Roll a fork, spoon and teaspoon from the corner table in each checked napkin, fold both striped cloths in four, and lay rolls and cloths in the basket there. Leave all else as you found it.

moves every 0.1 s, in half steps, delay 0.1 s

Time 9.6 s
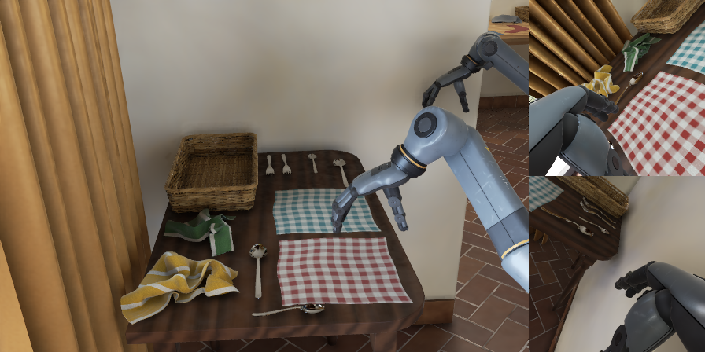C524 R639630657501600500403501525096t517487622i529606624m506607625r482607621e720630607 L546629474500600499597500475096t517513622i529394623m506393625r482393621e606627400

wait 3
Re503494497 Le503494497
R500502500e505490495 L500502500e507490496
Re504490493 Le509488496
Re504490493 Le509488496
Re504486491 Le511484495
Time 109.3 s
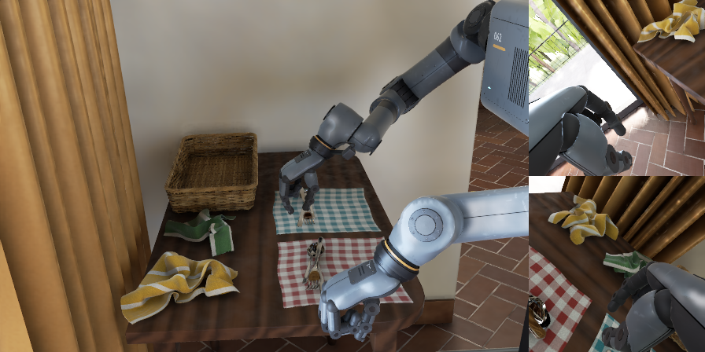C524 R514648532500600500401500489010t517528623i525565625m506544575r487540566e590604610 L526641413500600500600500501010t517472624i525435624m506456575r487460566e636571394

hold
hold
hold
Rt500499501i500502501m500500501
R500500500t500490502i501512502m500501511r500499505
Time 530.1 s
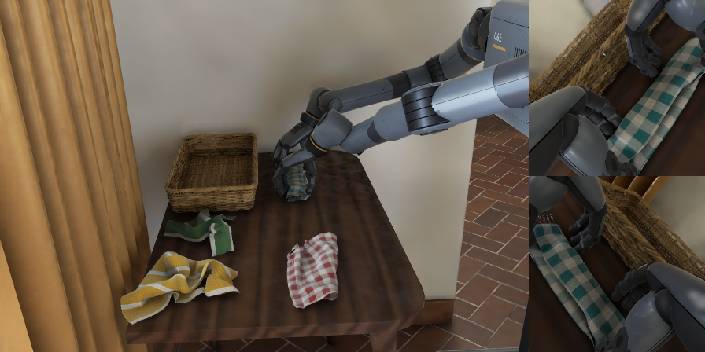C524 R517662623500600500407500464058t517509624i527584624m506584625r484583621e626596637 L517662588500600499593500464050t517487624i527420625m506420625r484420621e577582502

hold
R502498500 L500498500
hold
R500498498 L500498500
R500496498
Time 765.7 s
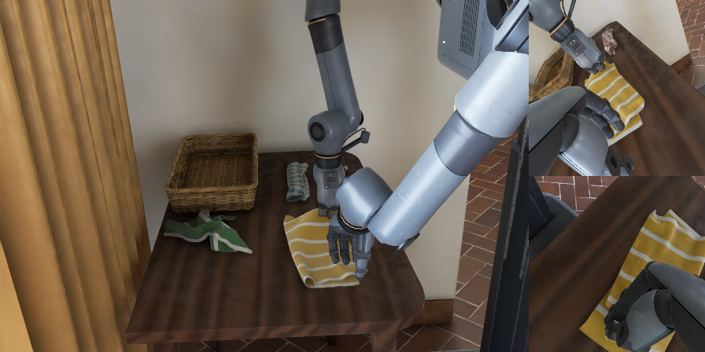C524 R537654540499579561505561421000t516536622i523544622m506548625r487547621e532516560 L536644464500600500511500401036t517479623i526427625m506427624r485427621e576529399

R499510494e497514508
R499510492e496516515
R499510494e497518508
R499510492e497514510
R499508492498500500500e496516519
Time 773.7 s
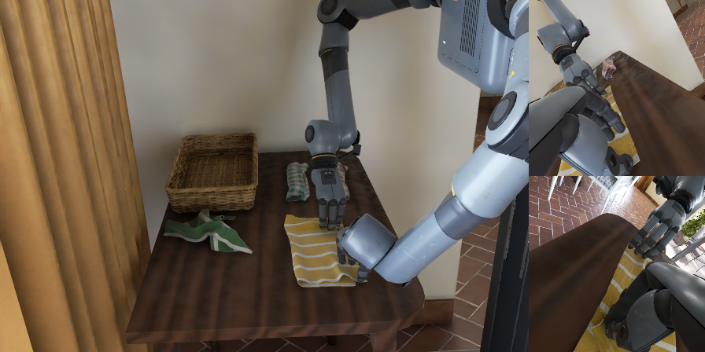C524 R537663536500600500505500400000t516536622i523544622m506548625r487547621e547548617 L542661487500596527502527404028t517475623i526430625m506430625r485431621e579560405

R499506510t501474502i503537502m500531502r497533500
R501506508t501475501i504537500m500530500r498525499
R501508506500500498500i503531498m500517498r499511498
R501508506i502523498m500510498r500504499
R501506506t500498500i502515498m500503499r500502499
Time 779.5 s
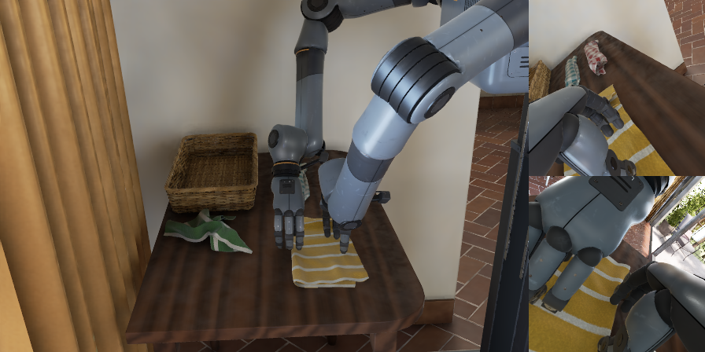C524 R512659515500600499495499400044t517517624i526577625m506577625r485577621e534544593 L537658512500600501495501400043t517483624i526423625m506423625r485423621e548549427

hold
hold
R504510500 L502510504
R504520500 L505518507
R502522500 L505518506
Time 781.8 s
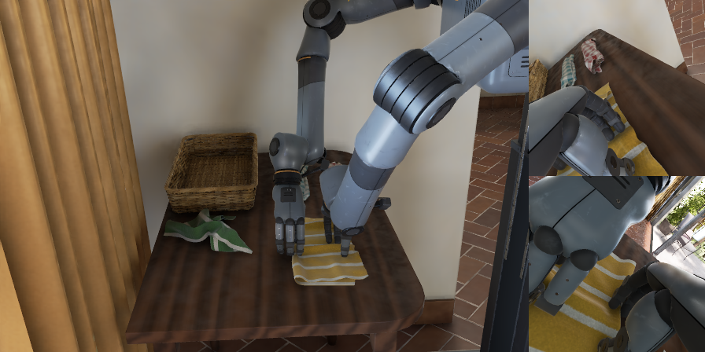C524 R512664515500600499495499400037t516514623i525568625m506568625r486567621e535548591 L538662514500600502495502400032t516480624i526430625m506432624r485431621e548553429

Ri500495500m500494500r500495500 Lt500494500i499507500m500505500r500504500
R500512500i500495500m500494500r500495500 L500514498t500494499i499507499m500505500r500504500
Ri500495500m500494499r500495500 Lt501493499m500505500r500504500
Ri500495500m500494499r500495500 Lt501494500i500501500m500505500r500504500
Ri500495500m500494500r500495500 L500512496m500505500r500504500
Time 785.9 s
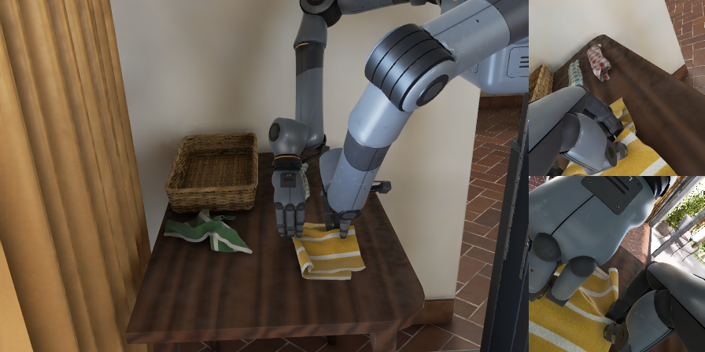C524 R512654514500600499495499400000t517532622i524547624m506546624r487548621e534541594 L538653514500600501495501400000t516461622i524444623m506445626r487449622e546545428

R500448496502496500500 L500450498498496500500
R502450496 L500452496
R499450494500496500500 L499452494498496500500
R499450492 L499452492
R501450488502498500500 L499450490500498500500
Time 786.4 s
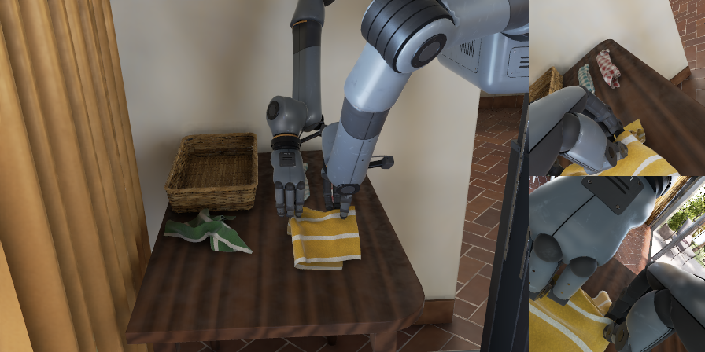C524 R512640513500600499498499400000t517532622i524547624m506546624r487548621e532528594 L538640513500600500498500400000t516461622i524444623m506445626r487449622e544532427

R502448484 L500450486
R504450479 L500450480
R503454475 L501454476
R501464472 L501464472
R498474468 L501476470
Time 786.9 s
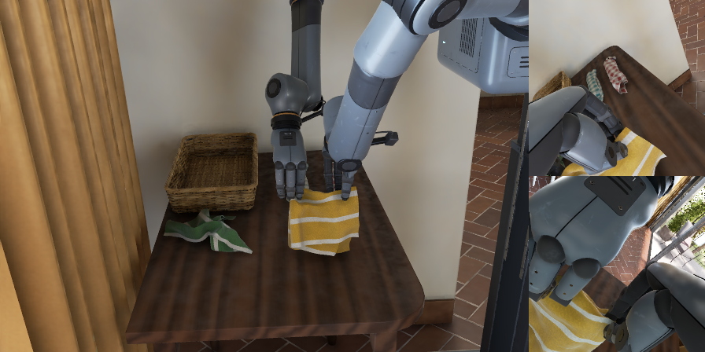C524 R512627508500600500498500400000t517532622i523547624m506546624r487548621e532515590 L538626508500600500498500400000t516461622i524444623m506445626r487449622e548519422

R498484462 L500486464
R497490456 L497490458
R495492452 L495492452e536498464
R494492450 L496494450e540500461
R494494448 L496494448
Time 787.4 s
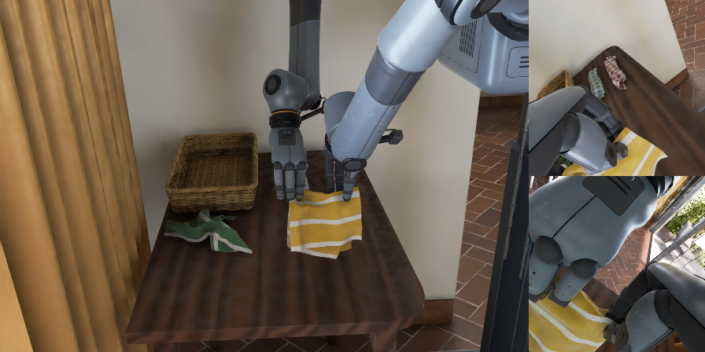C524 R511623496500600500498500400000t517532622i523547624m506546624r487548621e531511580 L537623497499600500498500400000t516461622i524444623m506445626r487449622e556515414

R496496446 L496496446500500498500
R496498446 L494498448
R494498450 L494498450
R495500452 L494500450
R494500450 L496502452e537510476
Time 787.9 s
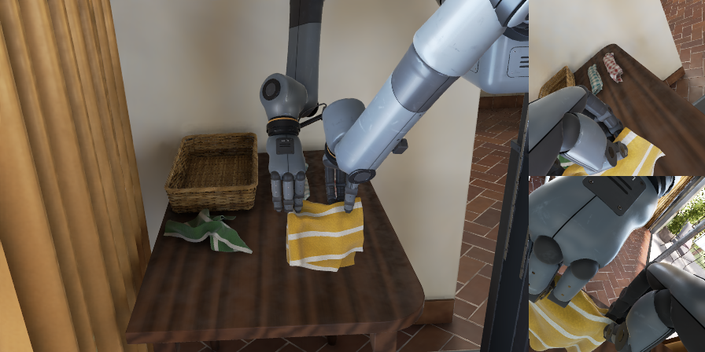C524 R510623482500600500498500400000t517532622i523547624m506546624r487548621e532511565 L535622482500600500498500400000t516461622i524444623m506445626r487449622e567515405

R496500450 L496502452
R496500452 L496502450
R496502452 L496502452
R495504452 L496502452
R495504452 L496504452
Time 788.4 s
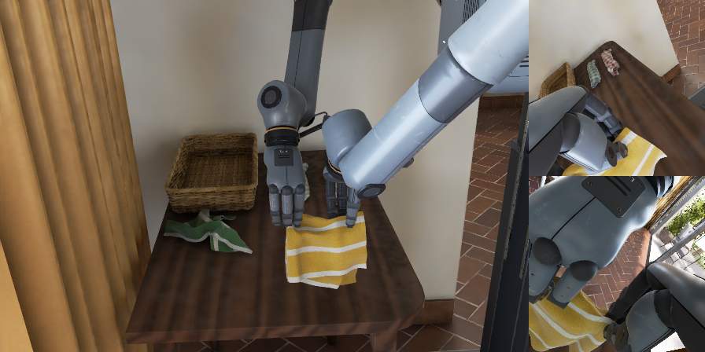C524 R509623467500600500498500400000t517532622i523547624m506546624r487548621e536513547 L534623467500600500498500400000t516461622i524444623m506445626r487449622e577516399

R497502454 L497504456
R497502472 L499502472
L499500490500500500500
hold
L500500504
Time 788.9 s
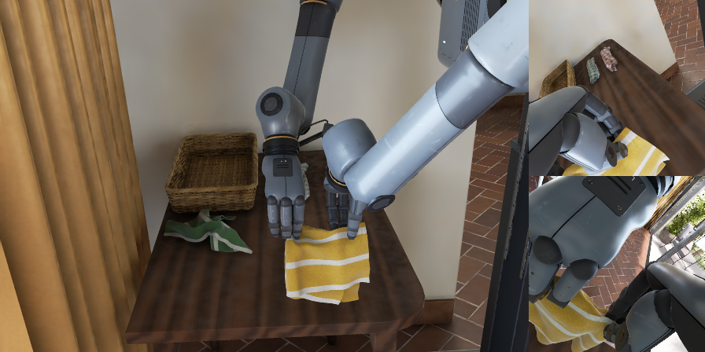C524 R508624460500600500498500400000t517532622i523547624m506546624r487548621e539515541 L533623460500600500498500400000t516461622i524444623m506445626r487449622e580516398

R500500502
hold
hold
hold
hold
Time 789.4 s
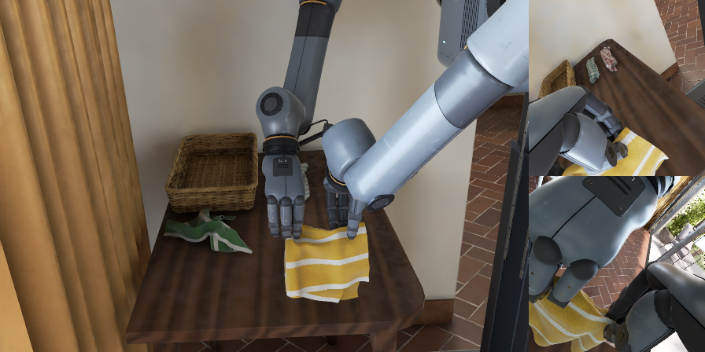C524 R508624460500600500498500400000t517532622i523547624m506546624r487548621e539515541 L533623461500600500498500400000t516461622i524444623m506445626r487449622e580516398

hold
hold
hold
hold
hold
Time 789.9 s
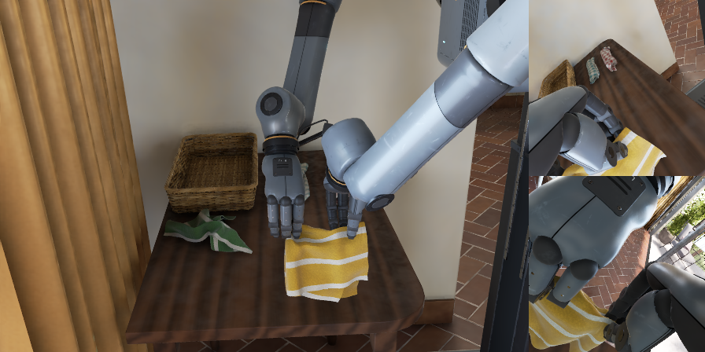C524 R508624461500600500498500400000t517532622i523547624m506546624r487548621e539515541 L533623461500600500498500400000t516461622i524444623m506445626r487449622e580516398

hold
hold
hold
hold
R501512506 L501512506
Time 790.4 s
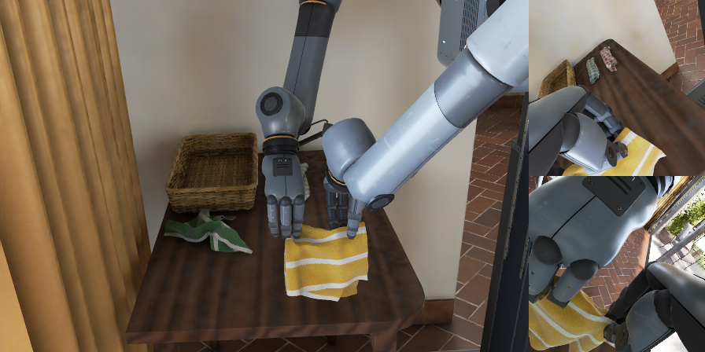C524 R508624461500600500498500400000t517532622i523547624m506546624r487548621e539515541 L533623461500600500498500400000t516461622i524444623m506445626r487449622e580516398

R499524512 L501524512
R498528516 L500528516
R498526518 L498524518
R500520520498500500500 L500522520498500500500
R501516524496500500500 L501518522
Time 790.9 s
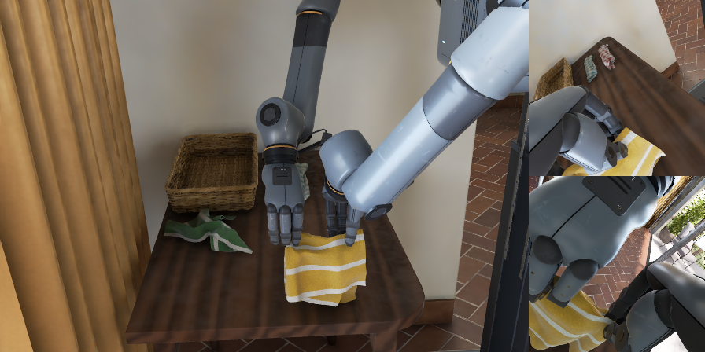C524 R508630464500600500498500400000t517532622i523547624m506546624r487548621e537519544 L533629464500600500498500400000t516461622i524444623m506445626r487449622e576520399

R499514526496500500500 L501514526496500500500
R499514528494500501500 L499512528494500501500
R499514530 L499512528494500501500
R498512532496500498500 L499512530494500501500
R499512530494500499500 L501512530496500500500
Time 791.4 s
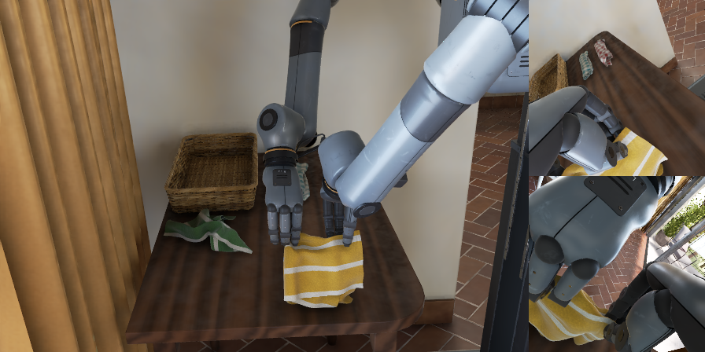C524 R508634472500600496498496400000t517532622i523547624m506546624r487548621e532525556 L533633472500600495498495400000t516461622i524444623m506445626r487449622e569522403

R499514528 L501514528496500498500
R499516528496500500500 L501516528494500499500
R499514528496500500500 L499514526
R499516528496500500500 L499516526496500500500
R499516526496498500500 L501516526496500500500
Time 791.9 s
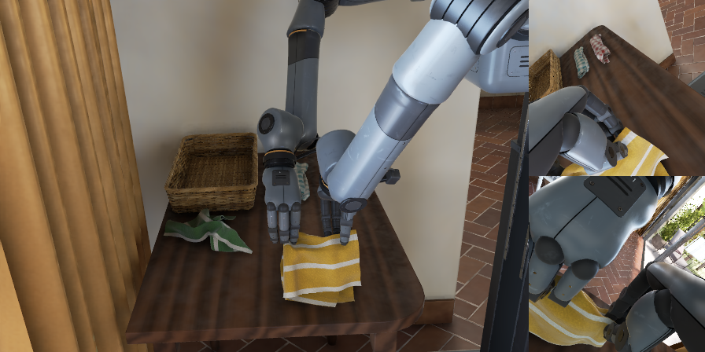C524 R508638479500600491498491400000t517532622i523547624m506546624r487548621e530531568 L533637479501600491498491400000t516461622i524444623m506445626r487449622e561523409

R499518526496500498500 L501516526496500500500
R499518526496500498500 L501516524496500500500
R501518526496500500500 L501518524496500500500
R499518526496500500500 L499518524496498500500
R499518524496500500500 L501518524494500501500
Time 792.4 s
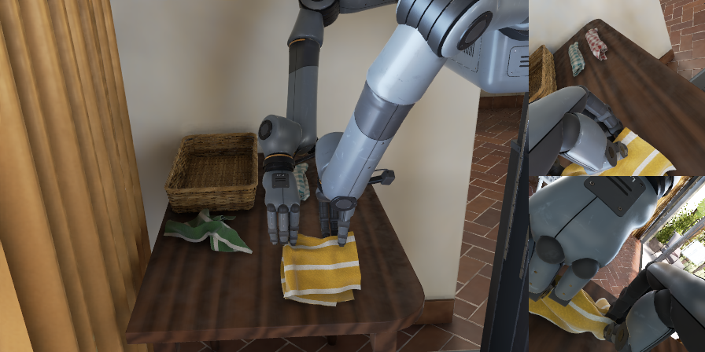C524 R508643486500599487498487401000t517532622i523547624m506546624r487548621e531538576 L533642486500599487498488401000t516461622i524444623m506445626r487449622e553525416

R499520524496500500500 L499518524494500501500
R499520524496500500500 L499520524496500500500
R499520524494500499500 L501522522496500500500
R501522522494500499500 L500522520494500501500
R501522522496500500500 L499520522494500501500
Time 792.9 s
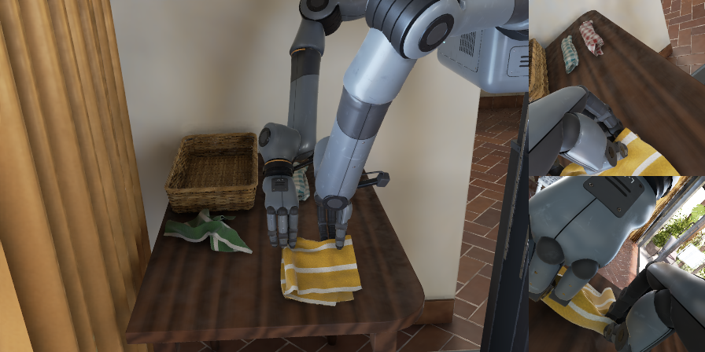C524 R508649493500598482498483402000t517532622i524547624m506546624r487548621e532544583 L533648493500599483498483402000t516461622i524444623m506445626r487449622e545527425

R499522522496500500500 L501522522496500500500
R498522520496500500500 L500520520496500500500
R501514512 L499512510
Rt503527490 L500504502
hold
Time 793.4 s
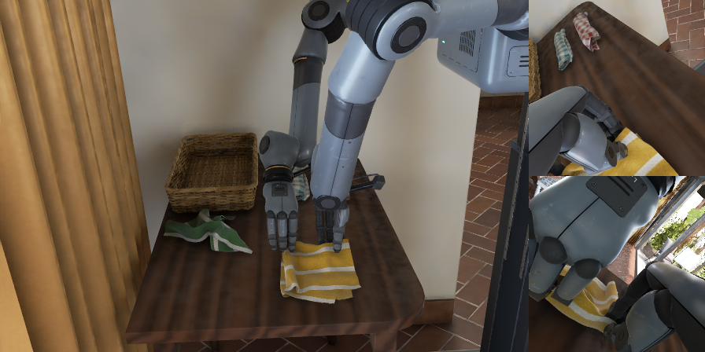C524 R507653497500598480498480402000t517532622i524547624m506546624r487548621e535549587 L533653497500598479498479402000t516461622i524444623m506445626r487449622e540529434

hold
hold
hold
hold
R498508498502500500500 L502508500502500500500
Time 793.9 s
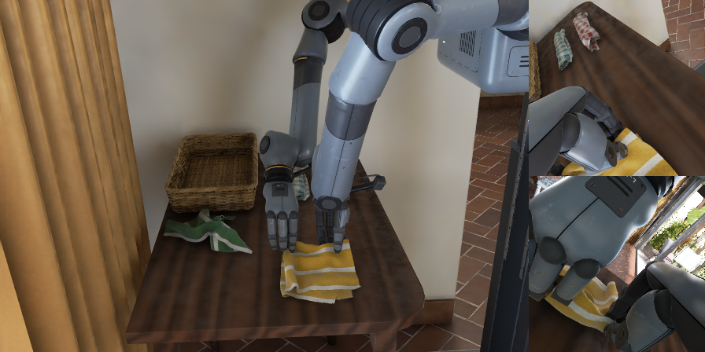C524 R508653497500598480498480402000t517533622i524548624m506547624r487548621e535549587 L533653497500598479498479402000t516461622i524444623m506445626r487449622e540529434

R498516496504500500500 L504516500504500500500
R498520496506500499500 L504520498506500499500
R498520498506500501500 L504520496506500499500
R498520498506500501500 L504522498506500501500
R498518500506500501500 L504520498506500501500
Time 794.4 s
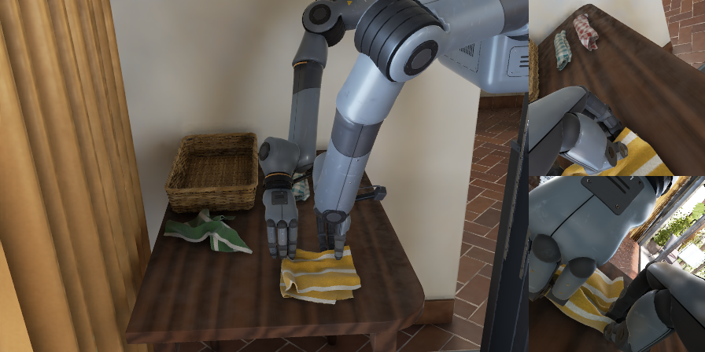C524 R507658496500599484498484401000t517533622i524548624m506547624r487548621e534551583 L533657497501599484498484401000t516461622i524444623m506445626r487449622e543535430

R498510500 L504512498
L504504500502500500500
R496500500
hold
Rt503526490
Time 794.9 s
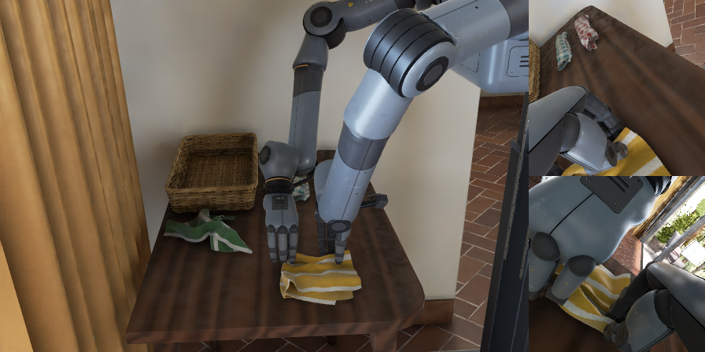C524 R507660496500599486498486401000t517533622i524548624m506547624r487548621e535552580 L533659497500599486498486401000t516461622i524444623m506445626r487448622e545540427

R498500500t502518494i499491496m500499498r500506501 L504502498t503483492i500505497m500506496r500496500
R498502500t501501500i501511502m500509499r499513501 Lt501502499i501493501m500493499r499487500
R498502500t500490501i502520501m500520500r498521500 L502502498t501516501i501485502m500486499r498483500
R498502498t500486501i502519500 L502502498t500520502i501485502m500487499r499488499
Ri502516499m500514500r499510499 L500502498t500516502m500489500r499491499
R502502498t500495500i501507499m500508500r500505499 Lt500506500i500497500m500495500
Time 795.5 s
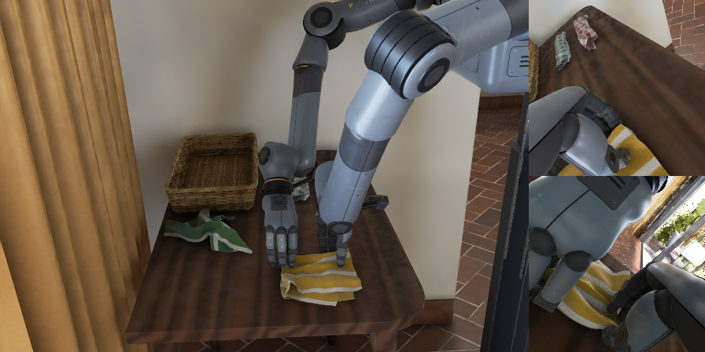C524 R507661496500599486498486401022t517526623i525565625m506564624r486567622e535552580 L534660496500599486498486401024t517472623i525431625m506433624r486433621e546540427

Rt500499500 L500500498t500501500
R502500498
L500500498
hold
hold
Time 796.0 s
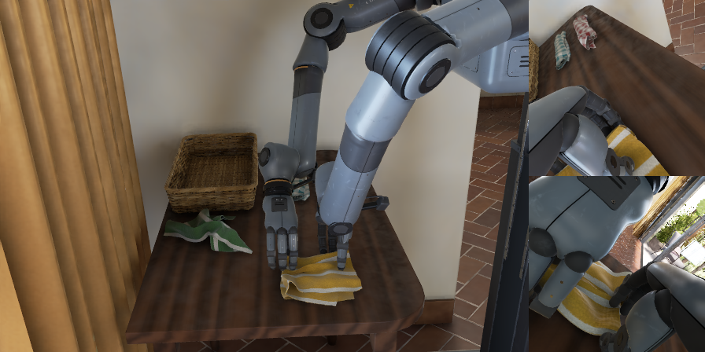C524 R507661496500599486498486401034t517521623i526572624m506572624r485572621e535552580 L534660496500599486498486401034t517479624i526428625m506428624r485428621e546541426

Rt500503500i500499500r500496500
R500500500t500507500i500497500m500499500r500495500 L500498500
R500498500t501510498i500495499m500497499 L500492500
R500492500t500507499r500497500 L500484500
R500486500t500503500i500498500m500498500r500497500 L500476500
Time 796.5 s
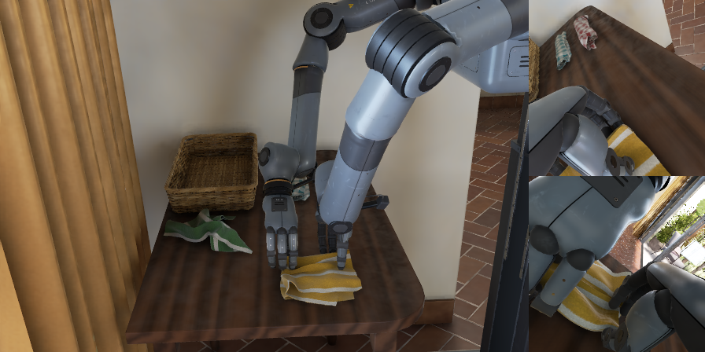C524 R507661496500599486498486401024t518529622i525568624m506570624r486567621e535552580 L534659496500599486498486401034t517479624i526428625m506428624r485428621e546540426

R502480500t499492502i500504501m500502501r500505500 L500470500
R502474500 L500468500
R500468500 L502466502
R500468500t500497500 L500464500
R500466500 L500466498500498500500
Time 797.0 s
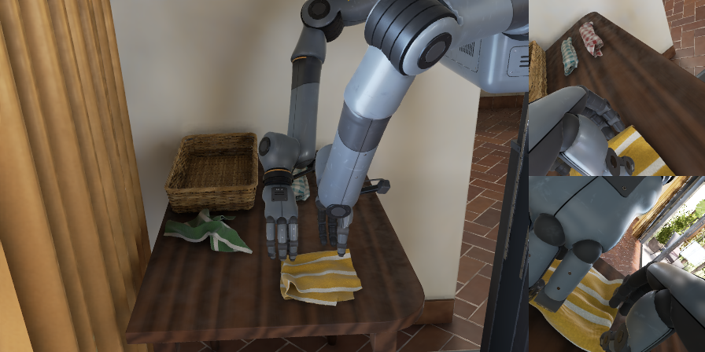C524 R507654496500599486498486401032t517523624i526571625m506571624r485572621e533548582 L534650496500599486498486401034t517479624i526428625m506428624r485428621e545532426

R500468500 L502470496502494500500
R500472502502506498500 L501472488504492500500
R501474506504512498500 L501472476506490501500
R500472516506518499500 L502472464506488501500
R499472528506522499500 L505472453506488499500
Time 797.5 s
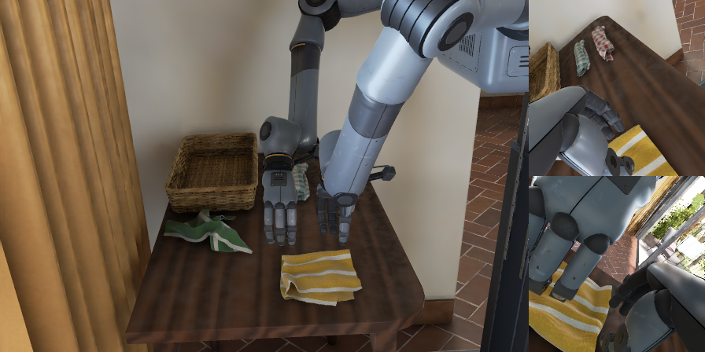C524 R507646497500599488492488401033t517522624i526571625m506571624r485572621e532542586 L534642492500599490505490401034t517479624i526428625m506428624r485428621e549526420

R499474542506522497500 L504470443506488499500
R496474555506522497500 L505472435506488501500
R495474563506522499500 L503472425506488501500
R494474571506522499500 L505472417506488499500
R495474577506522497500 L506470411506488499500
